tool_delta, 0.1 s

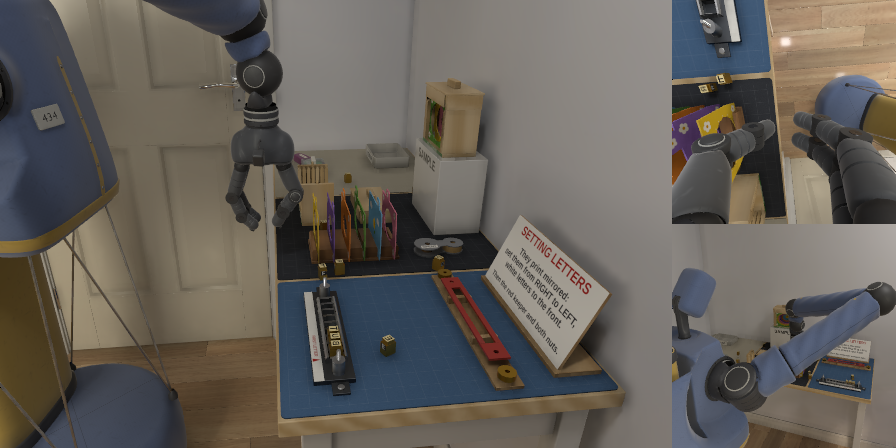R -132 381 875, -2 100 3, -100 -2 2, 22, tips 0 -23 176, 15 21 178, -15 22 178. Base. Camera 481, 0 41 91, 100 0 0

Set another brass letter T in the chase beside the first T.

R443524500500499489499t500501500i500499500m500500500 B500500500
